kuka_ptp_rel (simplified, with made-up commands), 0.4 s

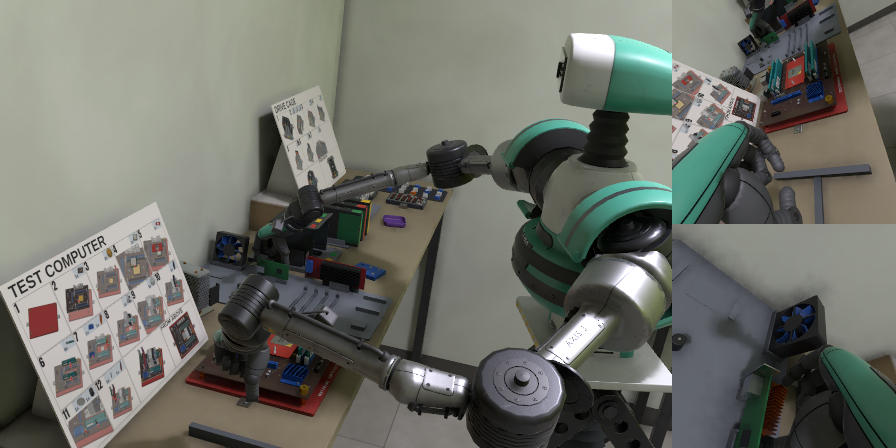R joints 66 61 -83 68 46 -49 57, 570 -513 852, -6 -12 -99, 86 -51 1, 39, tips 15 10 125, 15 84 126, 6 44 74, -10 40 66, -21 39 60. L joints 60 47 -54 81 98 -75 -56, 526 194 967, 0 0 -100, -18 98 0, 8, tips 18 -30 107, 18 -64 108, 7 -44 74, -10 -41 66, -22 -39 60. Torso joints 318. Base. Camera 434 1057 1565, -1 -94 -35, -99 -3 10

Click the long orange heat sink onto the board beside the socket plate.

R: PTP_REL {A1 -0.19, A2 -0.11, A3 -0.03, A4 -0.13, A5 -0.14, A6 0.17, A7 0.17}
R: GRIP(33.9)
R: SET_thumb({thumb_x 0.0, thumb_y 6.5, thumb_z 0.0})
R: SET_index({index_x 0.0, index_y -4.2, index_z 0.0})
L: GRIP(7.8)
